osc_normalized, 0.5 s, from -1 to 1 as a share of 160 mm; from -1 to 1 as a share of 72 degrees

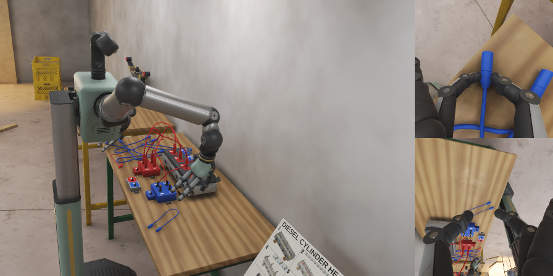R 322 -580 332, -6 20 -98, -97 -25 1, 33, tips 0 -26 145, 23 100 131, 0 25 146, -23 102 129. L 212 621 16, -32 45 -83, 79 61 2, 10, tips 0 18 143, 23 -97 134, 0 -10 145, -23 -96 135. Base. Camera -190 -1624 1026, 42 82 -38, 90 -42 9

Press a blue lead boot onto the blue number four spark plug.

[0.000, 0.000, 0.000, 0.000, 0.000, 0.000, 0.47, 0.000, 0.000, 0.000, 0.000, 0.000, 0.000, 0.000, 0.000, 0.000, 0.000, 0.000, 0.000, 0.016, -0.015, 0.068, -0.039, -0.023, -0.007, 1.00, 0.000, 0.056, 0.067, 0.000, 0.063, 0.039, 0.000, -0.046, 0.099, 0.000, 0.067, 0.040, 0.000, 0.000, 0.000]
